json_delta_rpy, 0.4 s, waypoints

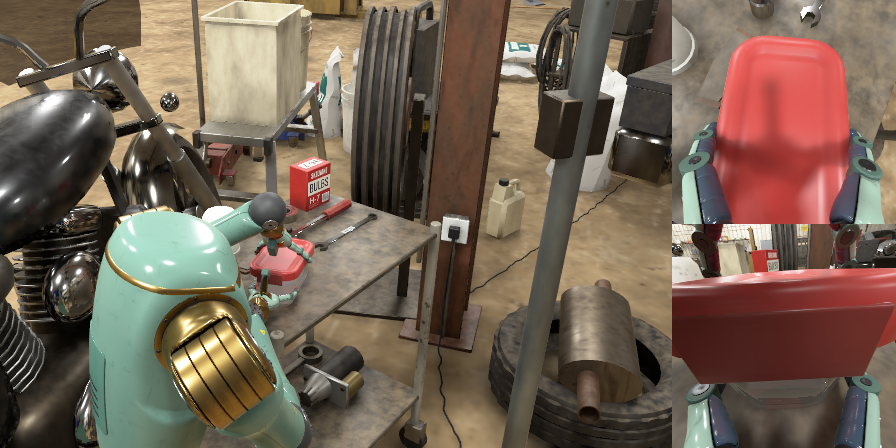R 332 313 727, 65 74 -19, 75 -66 1, 71, tips 0 -42 97, 0 41 97. L 362 348 772, 35 42 -84, 77 -64 0, 83, tips 0 53 94, 0 -53 94. Camera -108 -757 1450, 42 79 -45, 89 -46 3

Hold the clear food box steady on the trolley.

{"right": {"position": {"x": 0.4, "y": 0.1, "z": -0.2}, "rotation": {"roll": 0.0, "pitch": 0.0, "yaw": -0.1}, "grip": 0.68, "thumb": {"thumb_x": 0.0, "thumb_y": 19.4, "thumb_z": 0.9}, "index": {"index_x": 0.0, "index_y": -31.1, "index_z": -2.1}}, "left": {"position": {"x": -0.7, "y": -0.2, "z": 6.2}, "grip": 0.96, "thumb": {"thumb_x": 0.0, "thumb_y": -17.3, "thumb_z": 5.2}, "index": {"index_x": 0.0, "index_y": 26.3, "index_z": 6.1}}}
